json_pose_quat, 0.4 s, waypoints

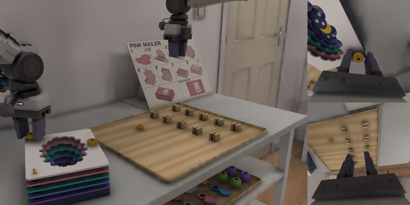R 67 -281 246, 0 0 -100, -21 -98 -1, 30. L 164 272 97, 0 0 -100, 92 38 0, 36. Base. Camera -508 675 400, 55 -78 -29, -81 -58 0
{"right": {"position": [0.067, -0.281, 0.246], "rotation": [0.003, -0.995, 0.104, -0.002], "gripper": 0.030}, "left": {"position": [0.164, 0.272, 0.097], "rotation": [0.001, -0.555, -0.832, 0.001], "gripper": 0.036}, "base": [0.000, 0.000, 0.000]}

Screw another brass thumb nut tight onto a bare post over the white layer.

{"right": {"rotation": [0.003, -0.995, 0.104, -0.001]}, "left": {"position": [0.165, 0.272, 0.097], "rotation": [0.001, -0.231, -0.973, 0.001]}}
